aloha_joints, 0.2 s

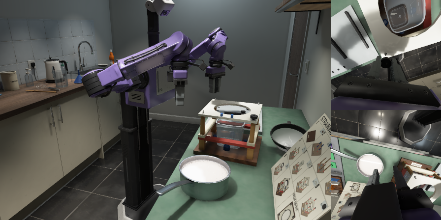R joints 119 76 89 113 49 146 -54, 410 -343 302, 0 0 -100, -58 82 0, 42. L joints 133 27 70 110 -25 -96 -100, 397 43 256, 0 0 -100, -38 -93 0, 29. Torso joints 764. Base. Camera 865 -1136 578, -52 79 -32, 84 54 -2
[2.313, 0.475, 1.220, 1.923, -0.440, -1.673, -1.748, 0.31, 2.077, 1.326, 1.552, 1.969, 0.859, 2.548, -0.937, 0.44, 0.764, 0.000, 0.000, 0.000]

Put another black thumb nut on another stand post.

[2.281, 0.468, 1.204, 1.924, -0.488, -1.639, -1.760, 0.00, 2.076, 1.325, 1.553, 1.969, 0.860, 2.548, -0.935, 0.44, 0.764, 0.000, 0.000, 0.000]
